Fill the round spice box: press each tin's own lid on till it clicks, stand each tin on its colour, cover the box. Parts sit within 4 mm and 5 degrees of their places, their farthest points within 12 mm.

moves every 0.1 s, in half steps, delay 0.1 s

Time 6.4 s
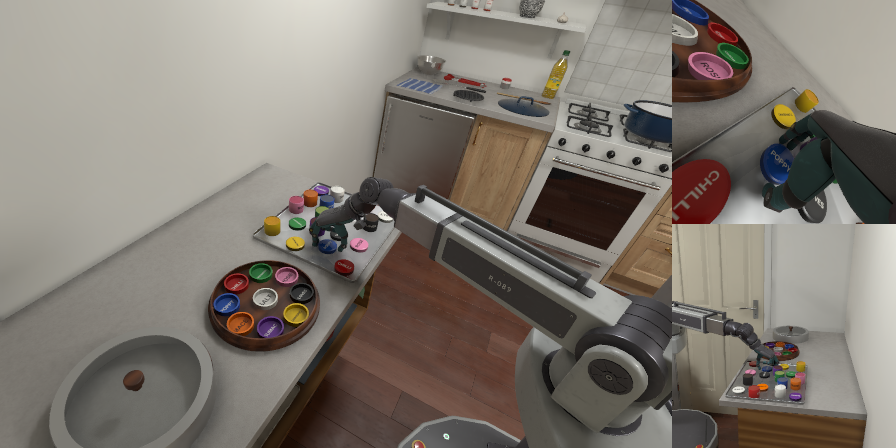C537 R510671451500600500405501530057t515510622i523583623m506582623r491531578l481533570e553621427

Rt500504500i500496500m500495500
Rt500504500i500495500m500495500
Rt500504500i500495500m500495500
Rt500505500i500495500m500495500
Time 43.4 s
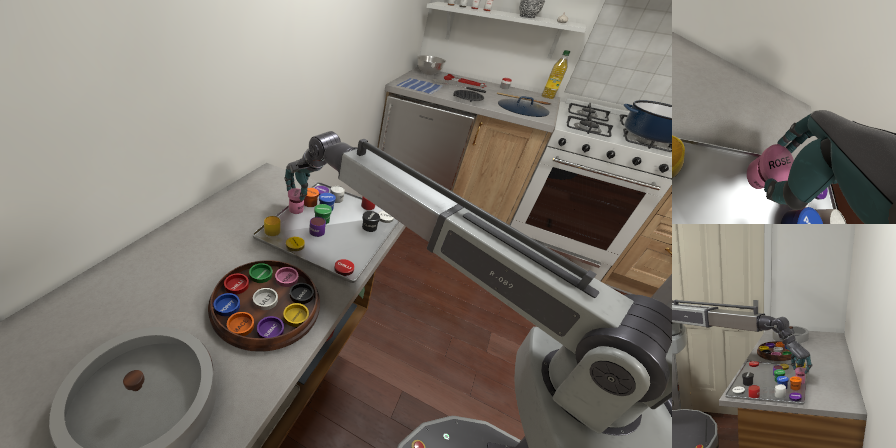C537 R482657496500600500439500579047t515515622i524577623m506577623r492528565l483531556e520609457

R499518498
R500520500
R500518500
R499516498
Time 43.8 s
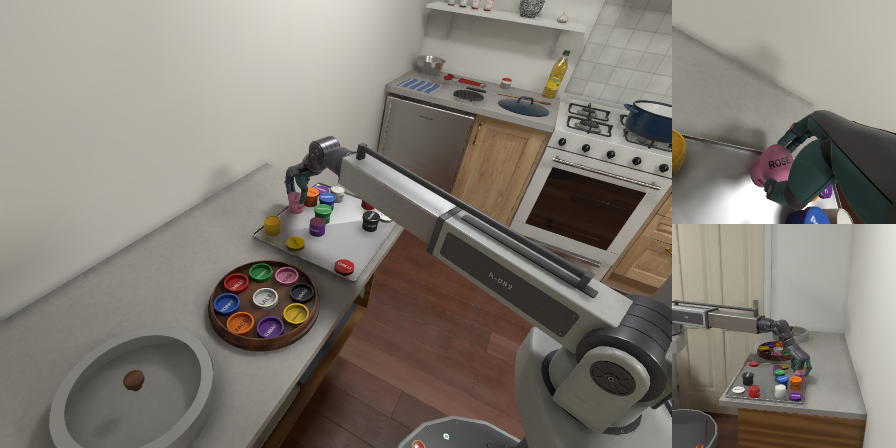C537 R482661496500600500439500579047t515515622i524577623m506577623r492528565l483531556e520612457

R497508499
hold
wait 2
Rt500513498i499493500m500493499r500500499
Rt501500500i500499500m500499500r500500501l500500501
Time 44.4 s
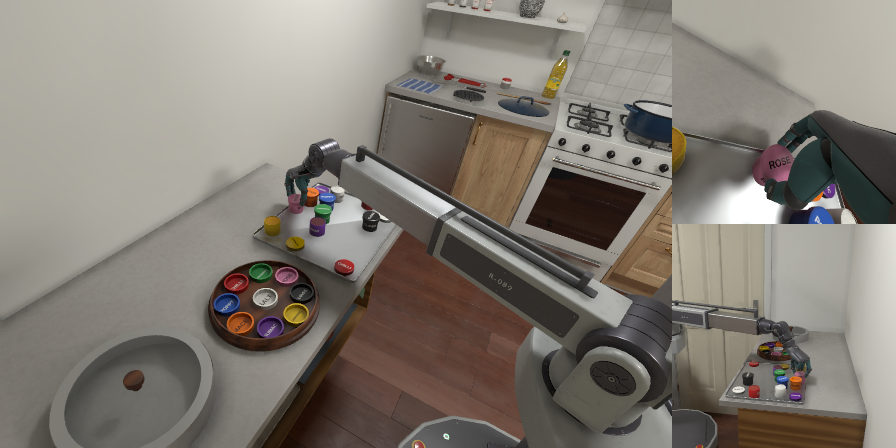C537 R482662495500600500439500579047t515515622i524577623m506577623r492528565l483531556e520613457

Rt500499500i500501500m500501500r499500500l499500500
Rr500500499l500500499
Rt500499500i500501500m500501500r500500499l501500500
Ri500501500m500501500l501500500
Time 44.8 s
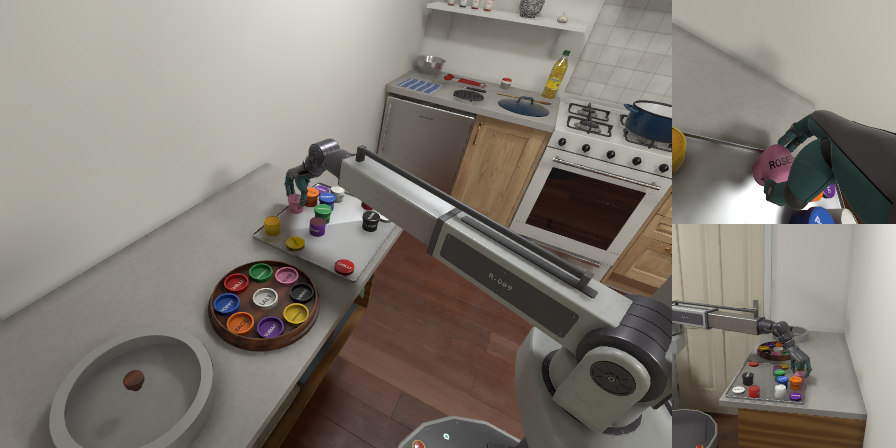C537 R482662495500600500439500579051t515513622i524579623m506579623r492528565l483531556e520613457

Rt500495500i500505500m500505500r500500501l500500501
Rt500492500i500508500m500508500r500501506l500500506
Rt500494500l500499508
Rt500498500r500500506l499501507
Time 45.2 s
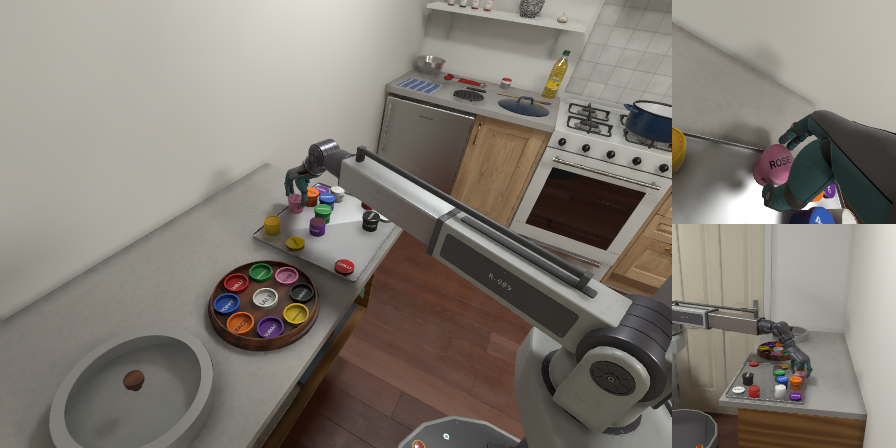C537 R482663496500600500439500579065t515506622i524586623m506586623r492529570l483530560e520613457

Rt500502500r499502507l500501505
Rl500501503
R501492497r499502505l500501506
R502474495500498500500l500501506
